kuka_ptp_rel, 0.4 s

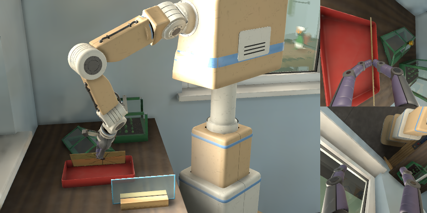R joints -11 135 27 128 -66 39 55, 279 -373 1222, 0 0 -100, -11 99 0, 126, tips 0 -74 146, 0 74 147. L joints 38 72 -123 106 37 -27 -129, 273 419 841, 62 -7 -78, 67 -48 57, 0, tips 0 4 145, 0 -9 146. Torso joints 638. Base. Camera -847 1102 1490, 70 -63 -34, -67 -74 -1

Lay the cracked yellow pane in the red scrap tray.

L: PTP_REL {A1 -0.90, A2 -1.36, A3 0.09, A4 -1.97, A5 0.54, A6 0.36, A7 0.71}
L: GRIP(0.5)
L: SET_thumb({thumb_x 0.0, thumb_y 1.0, thumb_z 1.3})
